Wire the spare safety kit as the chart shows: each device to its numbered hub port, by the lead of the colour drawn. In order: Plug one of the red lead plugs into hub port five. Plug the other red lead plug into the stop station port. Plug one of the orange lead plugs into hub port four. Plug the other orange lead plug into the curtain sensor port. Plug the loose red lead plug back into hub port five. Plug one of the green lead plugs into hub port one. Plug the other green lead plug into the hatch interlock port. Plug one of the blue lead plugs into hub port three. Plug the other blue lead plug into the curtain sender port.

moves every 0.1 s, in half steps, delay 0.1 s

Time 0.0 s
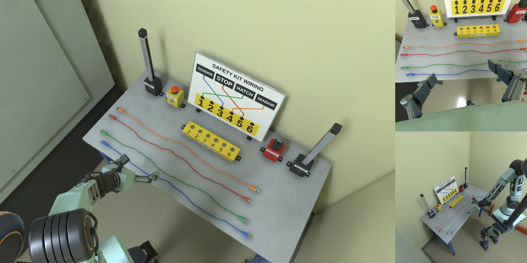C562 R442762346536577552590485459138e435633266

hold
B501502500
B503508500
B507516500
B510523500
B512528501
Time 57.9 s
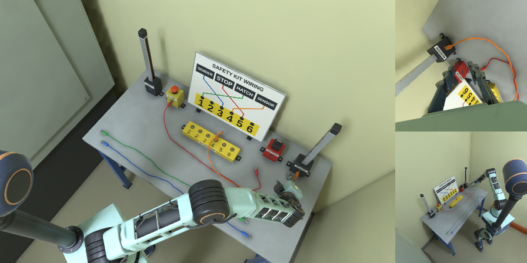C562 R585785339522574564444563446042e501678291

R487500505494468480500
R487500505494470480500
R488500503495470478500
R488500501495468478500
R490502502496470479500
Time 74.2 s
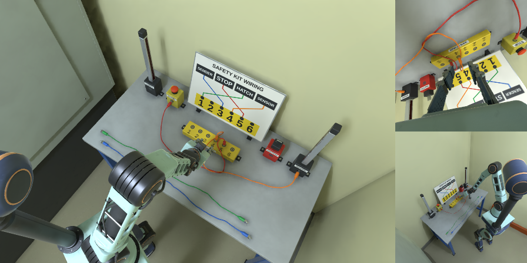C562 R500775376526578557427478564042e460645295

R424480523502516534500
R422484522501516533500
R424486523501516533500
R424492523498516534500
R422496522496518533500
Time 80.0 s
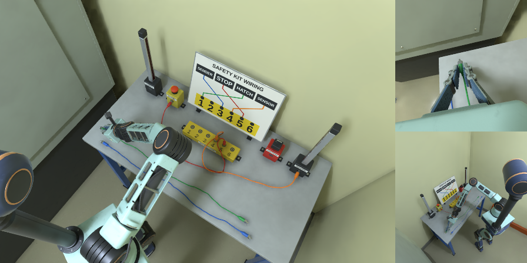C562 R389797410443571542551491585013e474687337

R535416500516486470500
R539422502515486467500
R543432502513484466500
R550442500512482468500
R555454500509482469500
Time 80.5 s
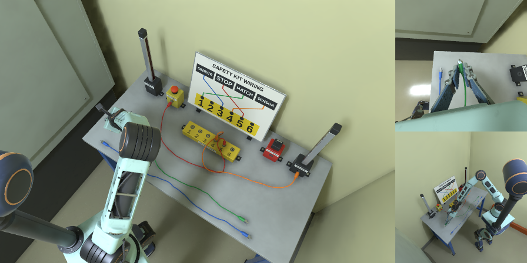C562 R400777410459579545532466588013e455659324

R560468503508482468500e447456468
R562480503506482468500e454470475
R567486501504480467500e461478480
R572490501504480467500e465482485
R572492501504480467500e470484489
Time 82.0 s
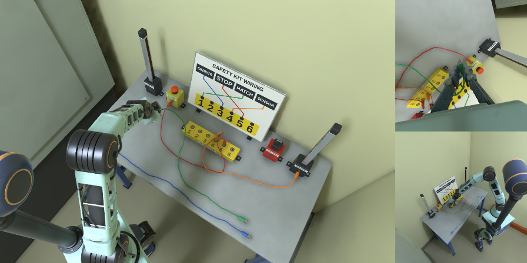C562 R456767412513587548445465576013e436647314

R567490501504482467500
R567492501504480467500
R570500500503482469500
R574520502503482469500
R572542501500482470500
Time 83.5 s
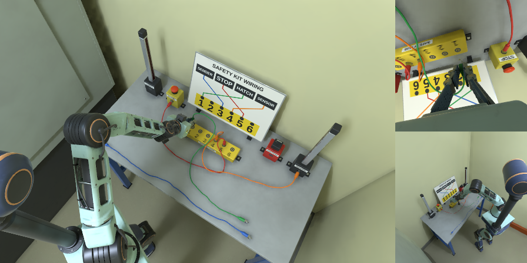C562 R490788412537574556416500555013e422667338

R500500500
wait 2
R497516497503500499500
R495530496503500497500e469536526
R497532497503500497500
R498526499
R501524498
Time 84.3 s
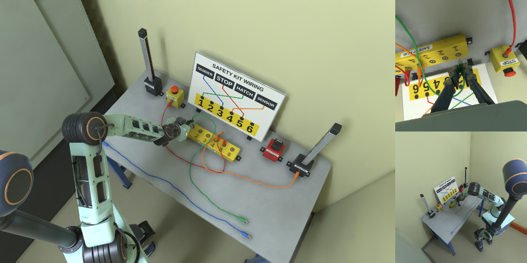C562 R489794411538572558416500555013e418674343

R500520500
R500520500
R500520500
R500524500
R500528500
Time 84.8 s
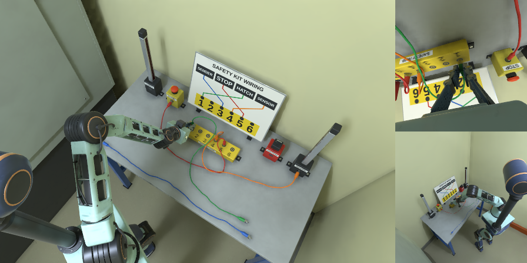C562 R490798411538571559417500555013e417678346

hold
R498520499
hold
hold
R500506500
R500496500
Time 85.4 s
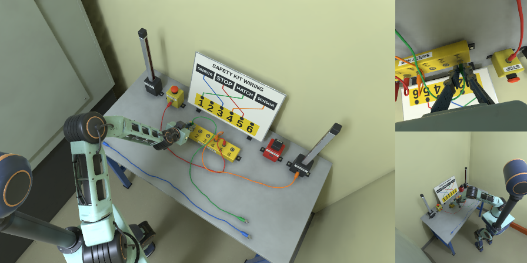C562 R490799411539571559417500555013e416679346

R498494499
hold
hold
R498494499500500500529
hold
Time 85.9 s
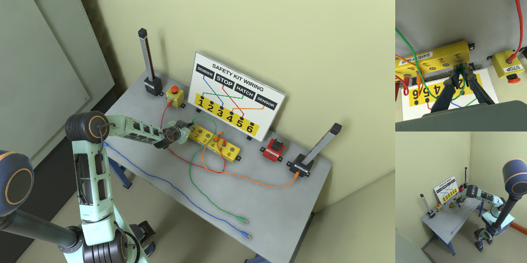C562 R490799411538572558417500555013e417677345

hold
hold
R502502501
hold
hold
hold
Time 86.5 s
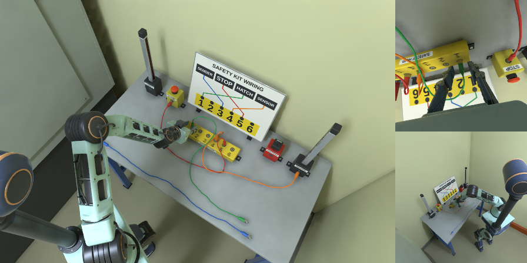C562 R489799411538572558417500555042e417677345

R492486488
R485470476
R475454463
R469446456
R469440451e470442445
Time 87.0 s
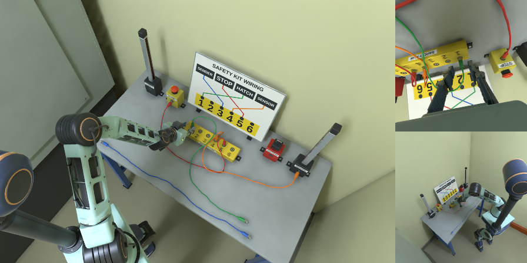C562 R484789404538572558416500555042e414667337

R473440448500502500500e473442438
R486442439498508504500e487438431
R503446429497518507500e502438426
R526458426494526508500e518446436
R543470427491532509500e527460449
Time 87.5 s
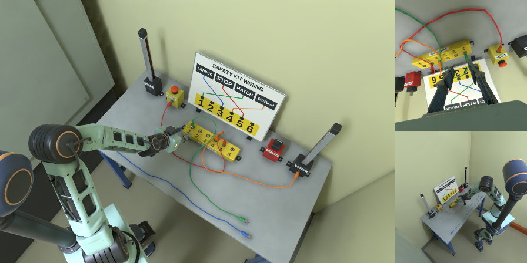C562 R483774387542575552423498564042e412651319

R552478427493536510500
R552482427494536508500
R552486427495536506500
R551490429495536506500
R551494429494536504500
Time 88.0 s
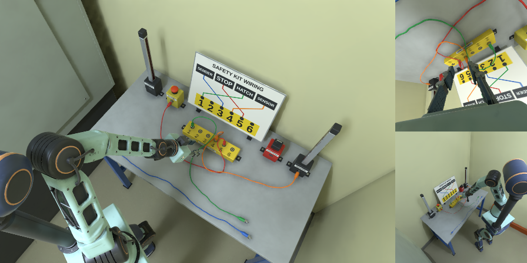C562 R497770367549581533449496586042e417645311

R551498429496536500500
R550500428496536500500
R549500430496536500500
R551502431496538498500
R549506430496538498500
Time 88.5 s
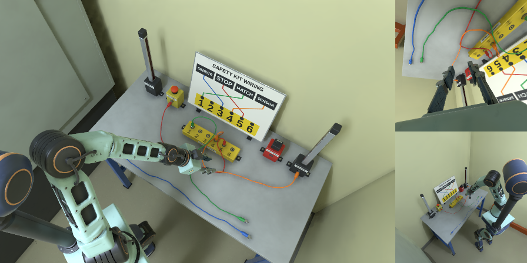C562 R512769345557582509485500599042e416647314

R550514428496536498500
R552522427497536497500
R551536429496536494500
R548548432497534492500
R545560433497534492500
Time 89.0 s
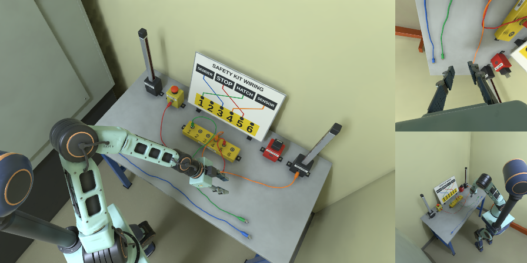C562 R524777327560580489515502599042e422658329

R544566434500532491500
R541568442500528491500
R536564448500524491500
R528554458499520493500
R522542466499516493500
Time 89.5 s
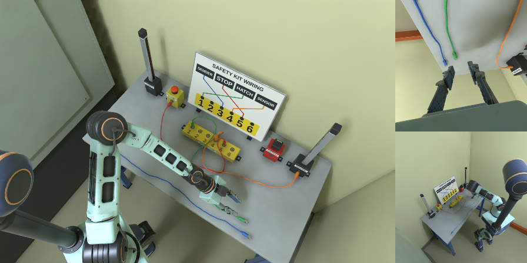C562 R535796311561574471542501591042e434678346

R514526478500510496500
R508514488501506498500
R505508494
hold
R500500500500500500500
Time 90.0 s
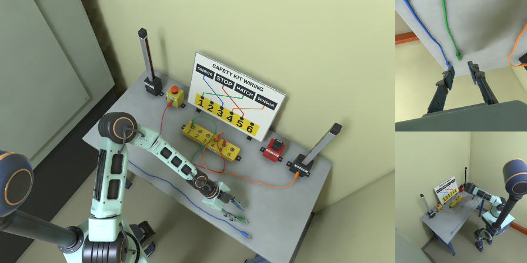C562 R537799308561573469546500589042e437684349

hold
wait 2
R506518496500502500488
R515534491
R517544490
R515542491500502500500
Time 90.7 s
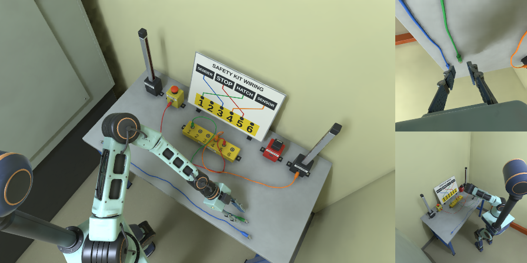C562 R539804307560573468547500589030e441690351

R509532495
R503520497
R500510500
R502504501
hold
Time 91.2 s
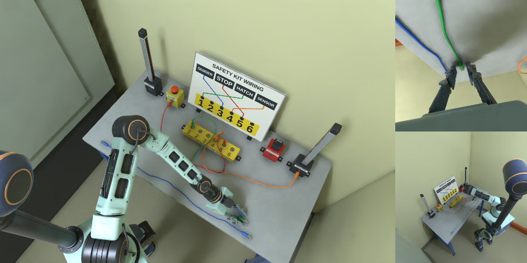C562 R541811306560573468547500588030e444694352

R500500500
hold
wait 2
R500500500500500500470
hold
hold
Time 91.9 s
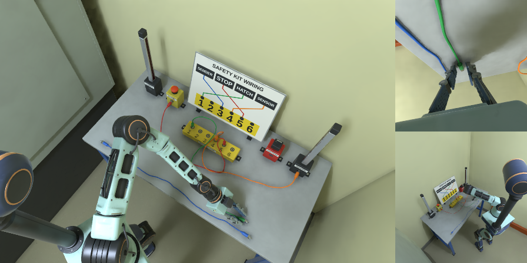C562 R541811306560573468547500588016e444694352

hold
hold
hold
hold
hold
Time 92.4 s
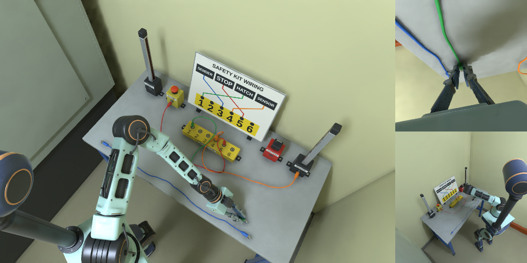C562 R541811306560573468547500588013e444694352

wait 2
R500480500500498500500
R503460503500496500500
R511456514500486504500
R521462522501474507500
R527466527500466509500
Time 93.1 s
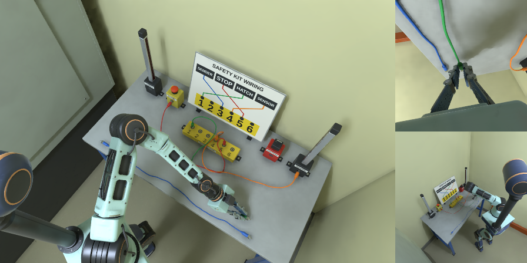C562 R543802309561575475537501593013e446683347

R526470529500464509500e543436447
R526472529502464510500e546438442
R526472531502464510500e550438432
R529474533503464508500
R531476533503464508500
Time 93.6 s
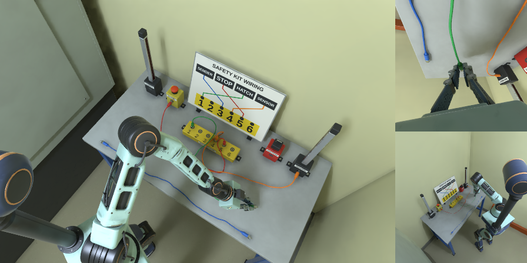C562 R551795318559580496504502600013e459666331

R532480536502464505500
R534484537503462503500
R535490540504462502500
R537494540504462500500
R538500543504464495500
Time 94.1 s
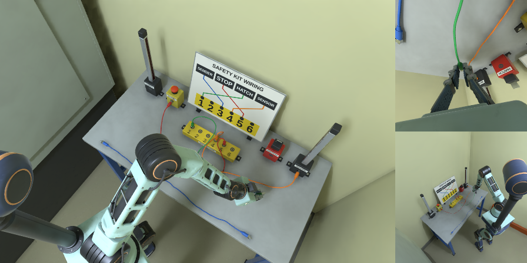C562 R560791328555582518469500595013e474660312

R540504544504464495500
R539508546504464495500e553522464
R540510544505464494500e551528468
R541512546505462494500e551534468
R541512546505462494500e551538468
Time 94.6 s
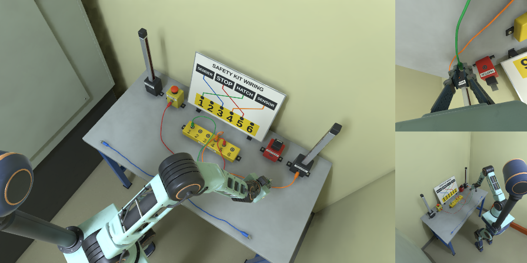C562 R573793342548577542435499576013e488666302

R538510543505466494500
R534508541505468494500
R530508535504472495500
R524506526503480497500
R514504517503486497500
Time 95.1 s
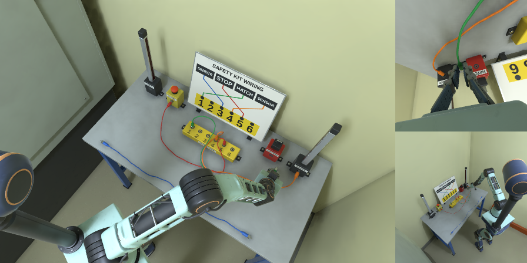C562 R581795352538574556418500557013e498676298

R509502510501492498500
R505500504
R501500503500498500500
hold
hold
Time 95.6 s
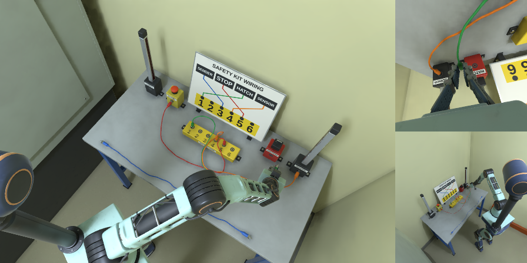C562 R582795353537573557416500555013e499678298

hold
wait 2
R489508515
R478516530
R471520540
R471520542
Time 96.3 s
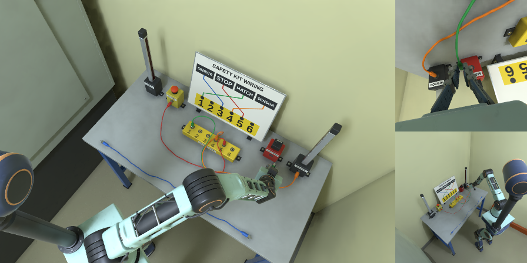C562 R578798358537573557416500555013e498679301

R481516538
R495508531
R505502522
R510500517
R512498516501500498500
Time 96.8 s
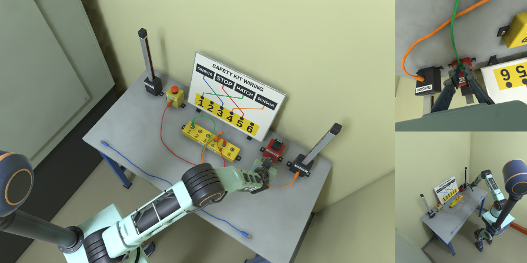C562 R577801366537573557416500555013e498681304

R513498519
R514498522
R516498523
R513500519
hold
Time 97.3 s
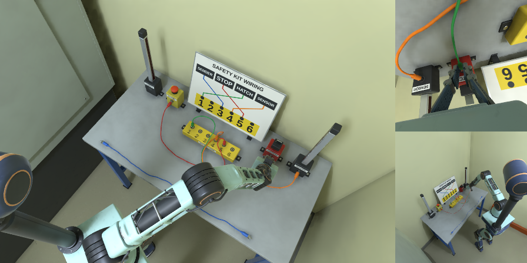C562 R578800368537574556416500555013e498683306

hold
R506500507
R499500497
R498500495
hold
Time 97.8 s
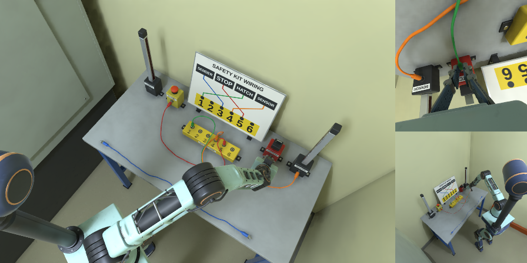C562 R578801368538573557416500555013e499682305

R499498497
hold
hold
R499498497500500500529
hold
hold
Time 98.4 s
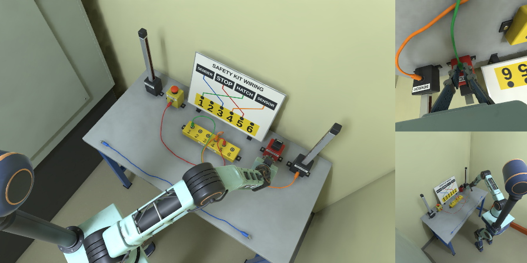C562 R578801368538573557416500555015e499682305

R499500497
hold
hold
hold
hold
R492486488
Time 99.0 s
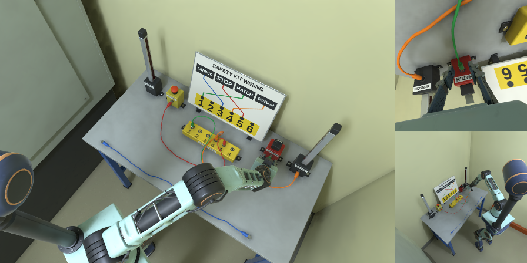C562 R577800367538573557416500555042e499682305

R483468475
R474448460
R467442450496498498500
R468448444487492494500
R468462444479488488500
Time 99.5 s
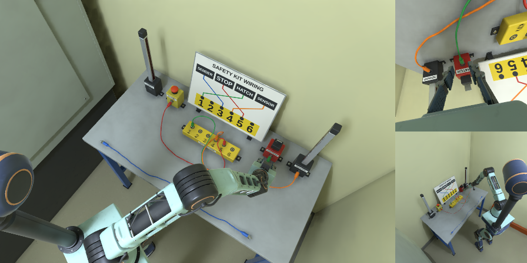C562 R570788356538574555415505553042e491668299

R471480452474484484500
R477492459471484483500
R480498461468484484500
R480500461468482484500
R480498461470482484500
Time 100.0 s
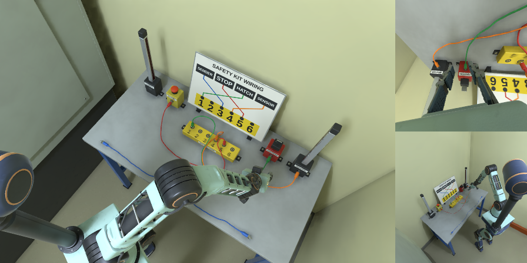C562 R564784344543581540411531534042e481659299

R480498461469482486500
R479500462468482488500
R480502461467482490500
R478502460466482492500
R480502461468482492500e487486490
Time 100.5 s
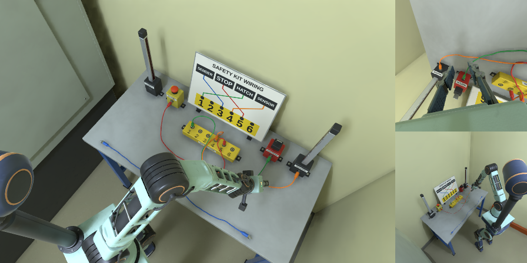C562 R558784332547585522412548504042e474654300

R480502461468482492500e500486470
R481502459466482492500e500488471
R476504456466482494500e491490491
R477502463468482492500e486494507
R479502462468482492500
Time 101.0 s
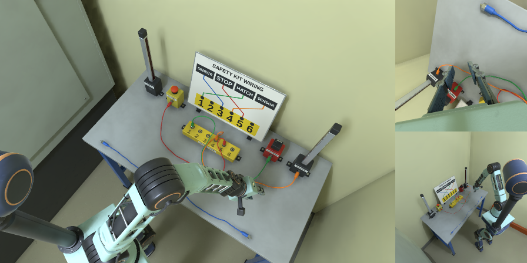C562 R553784322551586506417551476042e472651297

R480504461466482494500
R480506461466482494500
R480510461468482494500
R480512461467484496500
R480516461466484498500
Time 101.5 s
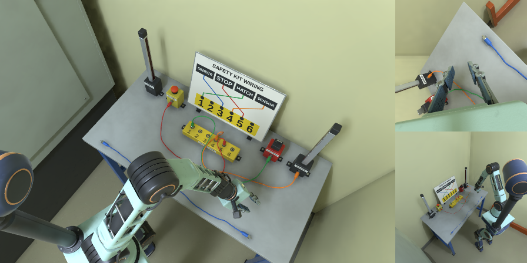C562 R548786311556582489427543447042e470651301

R480520461465484500500
R480524461465484500500
R480530461464484502500
R481530463466484502500
R483530464468486503500
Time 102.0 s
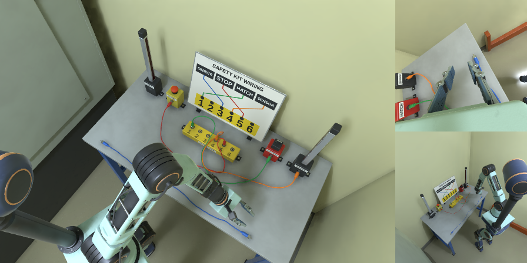C562 R542793300559575471438519424042e472657309

R482530466468488503500
R484526471472490503500
R488520477479492502500
R492514483487494501500
R495508491491496500500
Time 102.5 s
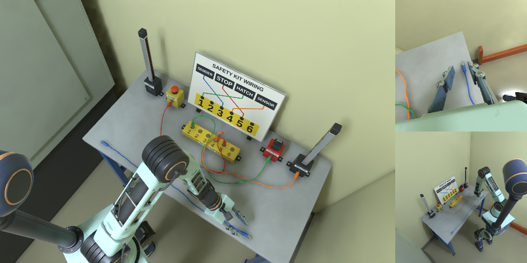C562 R539799293560570461444502417042e475664316

hold
R498500499
hold
hold
hold
R509518495500500500488
